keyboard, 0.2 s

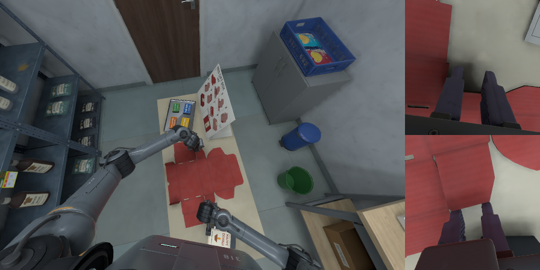R 48 874 -109, 17 99 -5, 97 -15 20, 24. L -29 871 251, 14 98 11, 96 -16 23, 24. Base. Head 9 69. Camera 919, 0 93 36, 100 0 0

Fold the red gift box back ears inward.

R> a2 r11 w14 i2 q1 j5 L> d4 r11 s14 k3 e1 j4
